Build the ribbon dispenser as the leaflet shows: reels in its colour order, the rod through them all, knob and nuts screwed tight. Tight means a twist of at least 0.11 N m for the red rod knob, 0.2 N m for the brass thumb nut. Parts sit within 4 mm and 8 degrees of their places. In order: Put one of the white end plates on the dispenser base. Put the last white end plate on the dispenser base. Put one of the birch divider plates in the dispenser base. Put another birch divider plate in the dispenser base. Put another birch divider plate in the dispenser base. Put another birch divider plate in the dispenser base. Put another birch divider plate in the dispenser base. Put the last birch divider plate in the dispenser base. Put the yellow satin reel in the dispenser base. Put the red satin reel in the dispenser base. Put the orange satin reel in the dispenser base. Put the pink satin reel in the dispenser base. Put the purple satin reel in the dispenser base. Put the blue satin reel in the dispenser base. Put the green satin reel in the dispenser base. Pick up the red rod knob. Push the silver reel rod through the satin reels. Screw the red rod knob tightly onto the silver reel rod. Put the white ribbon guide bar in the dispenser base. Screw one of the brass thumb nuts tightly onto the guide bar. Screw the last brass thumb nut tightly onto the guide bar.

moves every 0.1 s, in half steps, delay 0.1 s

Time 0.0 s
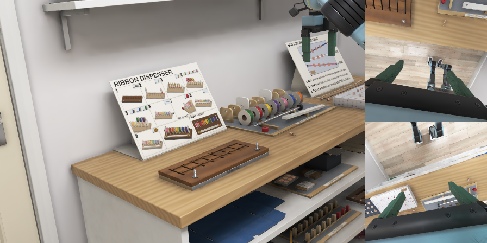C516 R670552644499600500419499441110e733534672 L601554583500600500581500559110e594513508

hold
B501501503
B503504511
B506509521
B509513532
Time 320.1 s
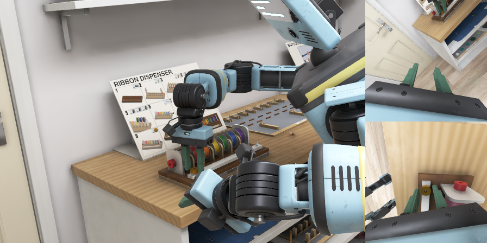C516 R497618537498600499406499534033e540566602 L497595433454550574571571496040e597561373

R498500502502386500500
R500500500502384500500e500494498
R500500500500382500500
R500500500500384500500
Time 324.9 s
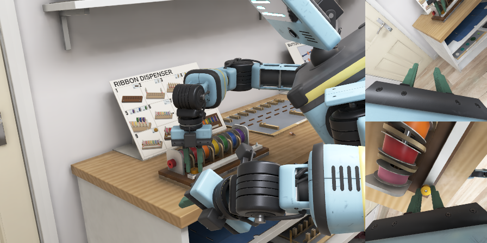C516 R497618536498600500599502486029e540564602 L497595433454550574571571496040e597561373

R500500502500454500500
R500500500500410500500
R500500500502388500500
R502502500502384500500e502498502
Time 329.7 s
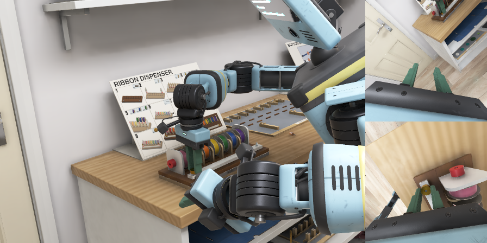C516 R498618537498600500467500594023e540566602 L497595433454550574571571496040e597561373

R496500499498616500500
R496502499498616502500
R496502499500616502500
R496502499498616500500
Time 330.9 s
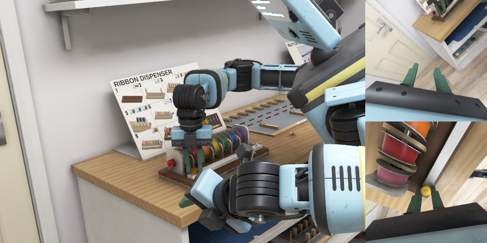C516 R497618536498600499599502486023e540564602 L497595433454550574571571496040e597561373

R498502502500500500514
R498502502500502500510
R498502502500494500500
R500500500500454500500
R502498500500410500500
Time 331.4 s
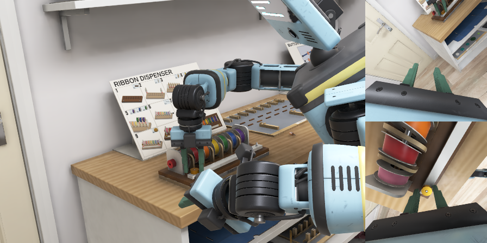C516 R497619536498600499600502491033e540565602 L497595433454550574571571496040e597561373

R502500500502388500500e502496502
R500500500502382502500
R500500500500384502500
R500500500500384500500
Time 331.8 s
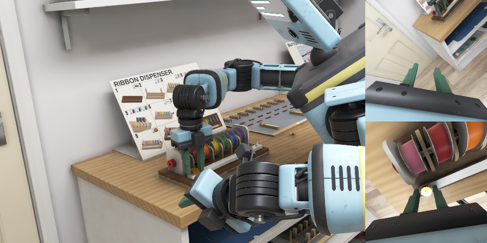C516 R497618536498600499574502567033e540565602 L497595433454550574571571496040e597561373

R500500500502384500500
R500500500502384500500
R500500500502384500500
R500500500500384502500
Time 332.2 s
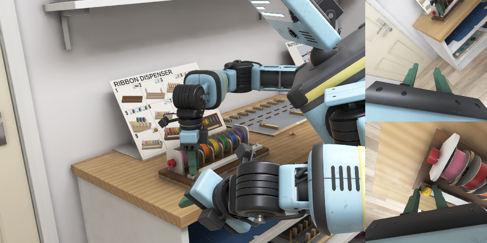C516 R497618537498600500497500600033e540566602 L497595433454550574571571496040e597561373

R500500500500384502500
R500500502502384500500e502496502
R500500500502384500500
R500500500500384500500
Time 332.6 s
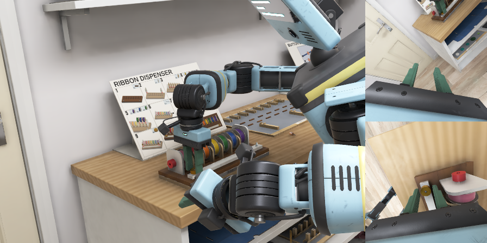C516 R497618537498600500422499563033e540566602 L497595433454550574571571496040e597561373

R500502500500382500500
R500500502502384500500
R500500500502386500500
R500500500502384500500
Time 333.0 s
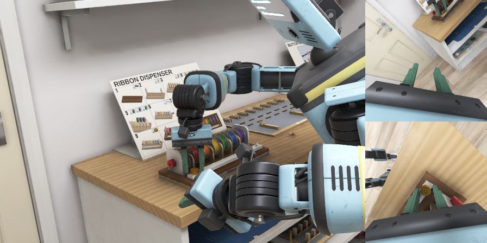C516 R497619537498600499400498491033e540567602 L497595433454550574571571496040e597561373

R498500500500384500500
R498500500500384500500e502496502
R500500500502384502500
R500500500502384502500
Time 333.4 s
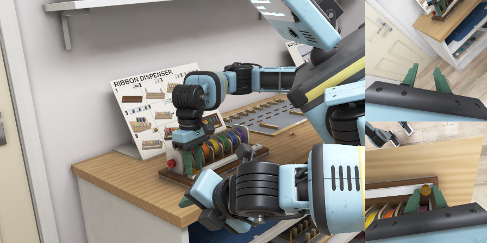C516 R497619537499600499442498418033e540567602 L497595433454550574571571496040e597561373

R500500498502384500500
R500500500502384500500
R500500500502384500500
R500500500502392500479
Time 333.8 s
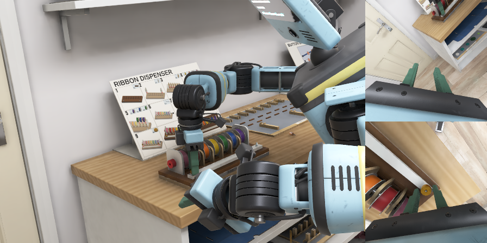C516 R497619537498600499535500406033e540567602 L497595433454550574571571496040e597561373

R500500498500430500500
R500500500500472500500
R498500502500492500500
R498500502500504500500
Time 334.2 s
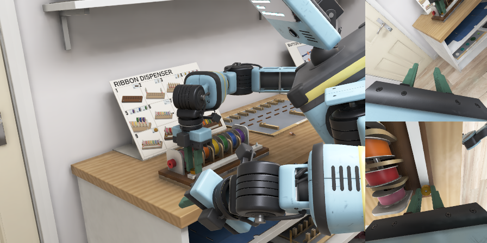C516 R497619536498600499572501430023e540568602 L497595433454550574571571496040e597561373

R498500502500548500500
R498500502500592500500
R498500502498614500500e498492498
R498500502498618500500
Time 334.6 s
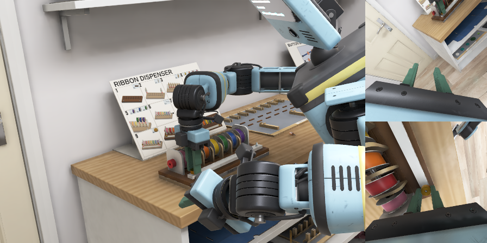C516 R497619536498600500536500407023e540567602 L497595433454550574571571496040e597561373

R498500502498620500500
R500500502498618500500
R500500500498618500500
R500500500496618499500
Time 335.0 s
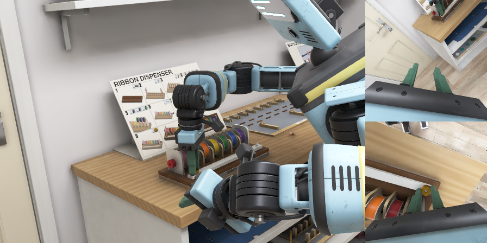C516 R497619537498600500451499413023e540567602 L497595433454550574571571496040e597561373

R498500500496618499500
R498500500498616502500
R498500500500616502500
R498500500498616502500
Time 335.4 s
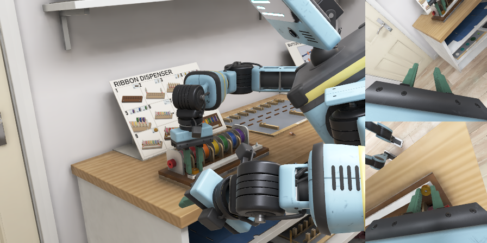C516 R497619537499600499404499471023e540567602 L497595433454550574571571496040e597561373

R498500500498616502500
R498500500498616500500e500492500
R498500500498616500500
R496500499498618500500
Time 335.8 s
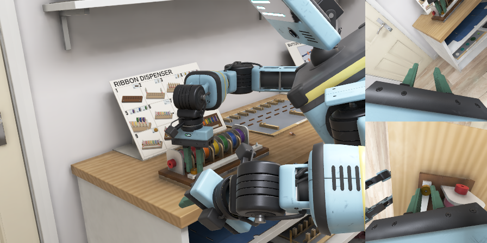C516 R498619537498600499423499563023e540566602 L497595433454550574571571496040e597561373

R496500499500616500500
R496500499500616500500
R496500499498616500500
R496500499498618502500
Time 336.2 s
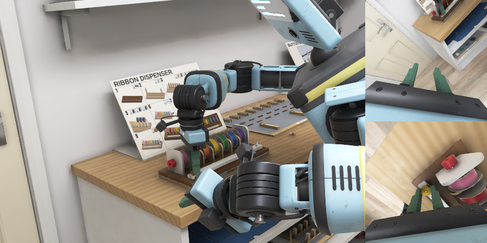C516 R498619537499600500498500600023e540566602 L497595433454550574571571496040e597561373

R496500499498616502500
R496500499498616500500
R496500501498618500500
R496500501500616500500
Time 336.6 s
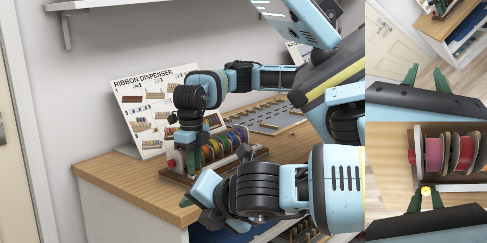C516 R498619536499600499568501573023e540566602 L497595433454550574571571496040e597561373

R496500501500618500500e500488498
R496500501500610500500
R496500501500568500500
hold
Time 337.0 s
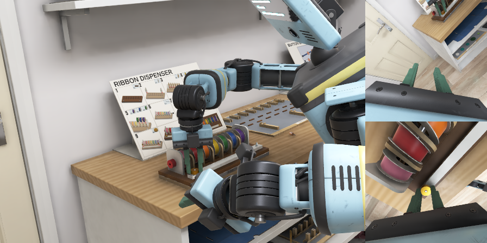C516 R497619536499600499600501491023e540564602 L497595433454550574571571496040e597561373

R498500502500504500500
hold
hold
R498500502500500500514
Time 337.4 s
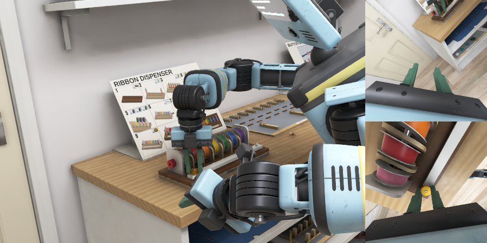C516 R497619536499600499599501486023e540564602 L497595433454550574571571496040e597561373

R498500502500494500510
R498500502500454500500
R500500500500410502500
R502500500502388502500
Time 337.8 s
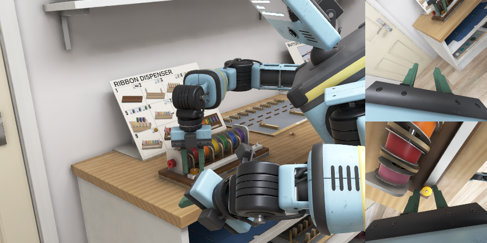C516 R497619537498600499600502509033e540564602 L497595433454550574571571496040e597561373

R502500500502384500500
R500500500502384500500
R500500500502384500500
R500500500502384500500
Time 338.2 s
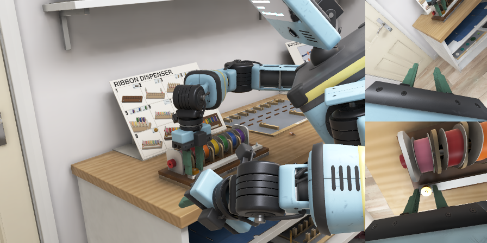C516 R497619537498600500558501581033e540565602 L497595433454550574571571496040e597561373

R500500500500384500500
R500502500500384500500
R500502500500384500500e500498500
R500500500502384500500
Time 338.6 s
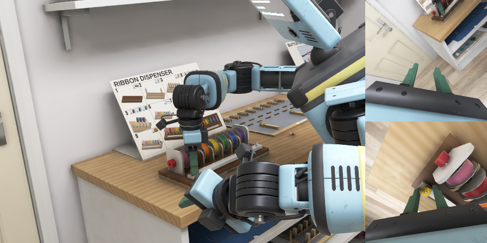C516 R497619537498600499475500597033e540566602 L497595433454550574571571496040e597561373

R500498500502384502500
R500500500500384502500
R500500502500384500500
R500500502502384500500
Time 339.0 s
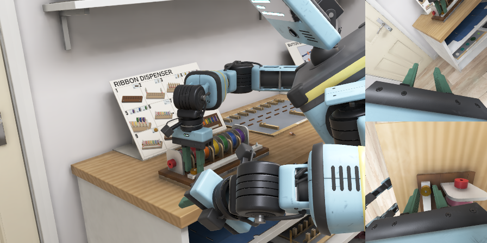C516 R497619537498600499410498544033e540567602 L497595433454550574571571496040e597561373

R500500500502384500500
R500500498502384500500
R498500500502384500500
R498500500500384500500
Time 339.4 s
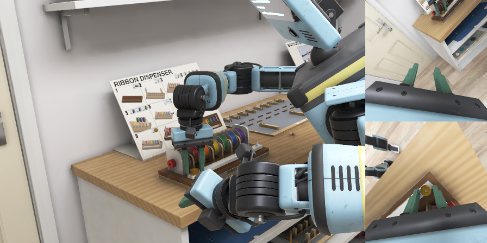C516 R497619537498600499408498460033e540567602 L497595433454550574571571496040e597560373

R500500500500384500500
R500500500502384500500e502494502
R500500500502384500500
R500500500502384500500
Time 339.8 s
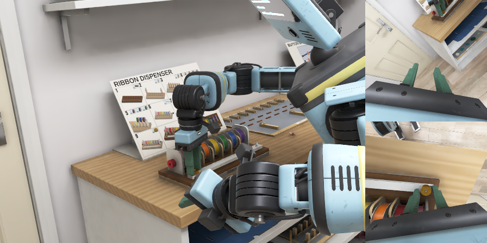C516 R497619537498600499472499404033e540567602 L497595433454550574571571496040e597561373

R500500500502386500500
R500500500500386500500
R500500498500392500479
R500500500500428500500
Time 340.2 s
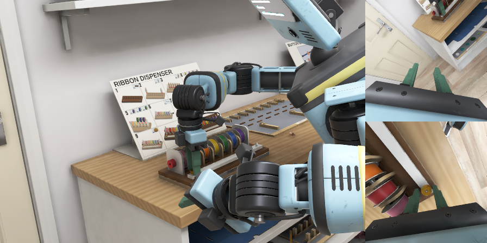C516 R497619537499600499554500416033e540568602 L497595433454550574571571496040e597561373

R500500500502472500500
R498500502500492500500
R498500502500504502500
R498500502500546502500
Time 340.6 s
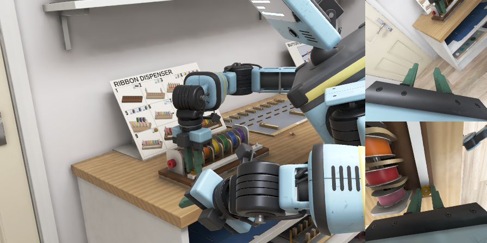C516 R497619536499600499572500431023e540568602 L497595433454550574571571496040e597561373

R498500502500592500500
R498500502500614500500e502492502
R498500502498618500500
R498500502498618500500
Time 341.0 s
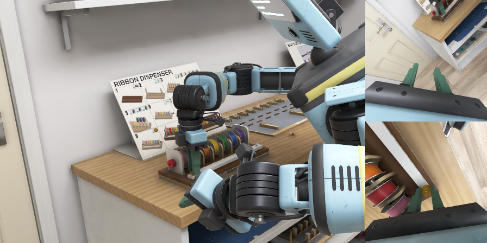C516 R497619537498600500514500401023e540567602 L497595433454550574571571496040e597561373

R498500502498618500500
R498500502498618500500
R498500500498620500500
R498500500498620500500
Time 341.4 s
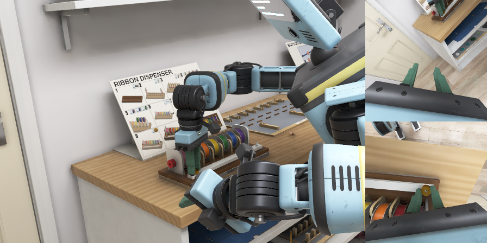C516 R497619537498600500434499425023e540567602 L497595433454550574571571496040e597561373

R498500500498620500500
R498500500498618502500
R498500500498618502500e503494506
R498500500498620502500
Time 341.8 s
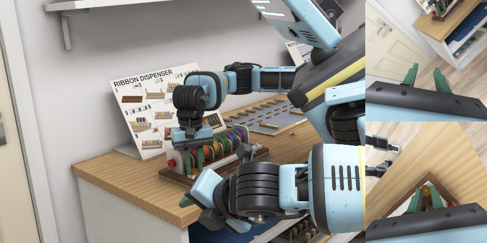C516 R497619537499600500400499491023e540567602 L497595433454550574571571496040e597561373

R498500500498620502500
R498500500498618502500
R496500499498618502500
R496500499498620500500
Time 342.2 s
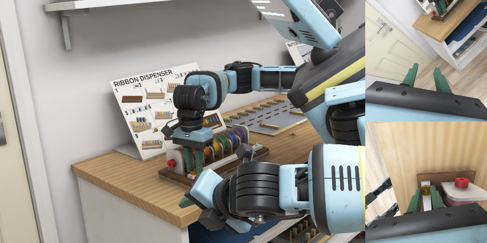C516 R498619537498600500437499578023e540566602 L497595433454550574571571496040e597561373

R496500499498620500500
R496500499498618500500
R496500499498618502500e500492500
R496500499498620502500
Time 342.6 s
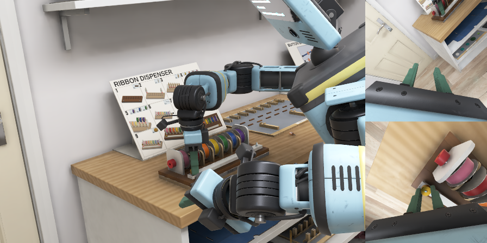C516 R498619537499600500519501598023e540566602 L497595433454550574571571496040e597561373

R496500501498620500500
R496500501498620500500
R496500501498618502500
R496500501500618502500
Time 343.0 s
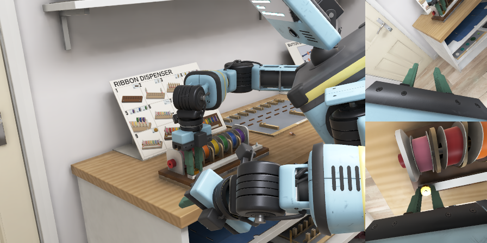C516 R497619536499600499588501548023e540565602 L497595433454550574571571496040e597561373

R496500501500610500514
R496500501500572500510
R498502500500522500500
R500502500500460502500
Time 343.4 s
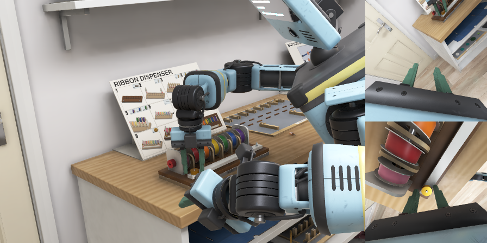C516 R497619537499600500599501487033e540565602 L497595433454550574571571496040e597561373

R502500500500410502500
R502500500502388500500e502494502
R502500500502384500500
R500500500502384500500
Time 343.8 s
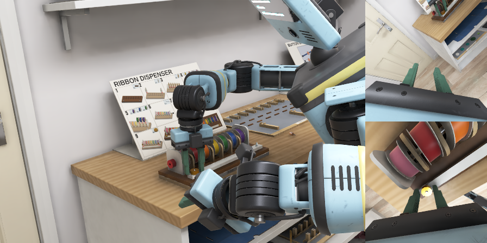C516 R497619537498600499592502540033e540565602 L497595433454550574571571496040e597561373

R500500500500384500500
R500500500500384500500
R500500502502384500500
R500500500502384502500
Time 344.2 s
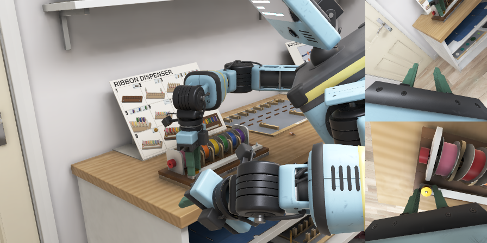C516 R497619537498600499518501598033e540566602 L497595433454550574571571496040e597561373

R500500500500384502500
R500500500500384500500
R500500500502392500500
R500500500502432500500
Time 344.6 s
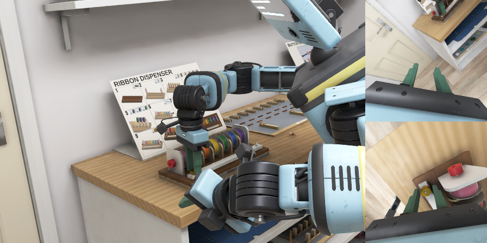C516 R497619537498600499437499578033e540567602 L497595433454550574571571496040e597561373

R500500500500476500500
hold
hold
R500500500500498500479
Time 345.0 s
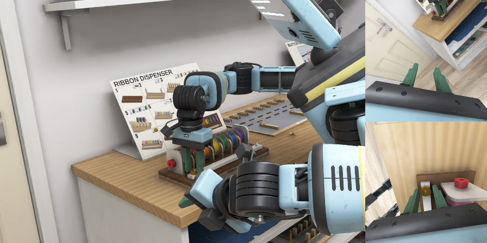C516 R497619537498600499423499564033e540567602 L497595433454550574571571496040e597561373

R500500500500496500500
R500500500500496500500
R498500502500502500500
R498500502500538500500
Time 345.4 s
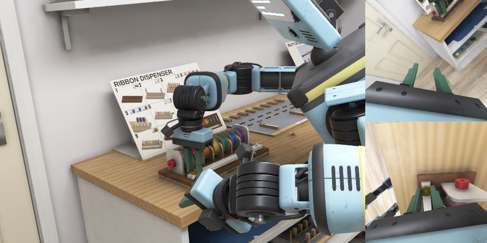C516 R497619537498600499422499562023e540567602 L497595433454550574571571496040e597561373

R498500502500578500500e502490502
R498500502500596500500
R498500502498600500500
R498500500498600500500
